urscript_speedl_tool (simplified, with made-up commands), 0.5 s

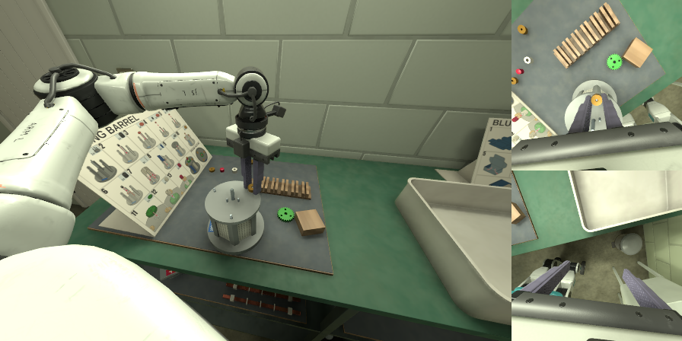R 462 201 -7, 0 100 0, 85 0 -53, 128. L -9 332 352, 0 100 0, 75 0 -66, 25. Head 32 38. Camera 491, 0 62 79, 100 0 0

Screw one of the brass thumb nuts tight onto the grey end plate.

right: speedl(in_tool([0.000, 0.000, 0.000, 0.00, 0.00, 0.00]), a=5)
right: rq_move(0)
left: speedl(in_tool([0.000, 0.000, 0.008, 0.00, 0.00, 0.30]), a=5)
left: rq_move(255)
set_head([0.00, 0.00])
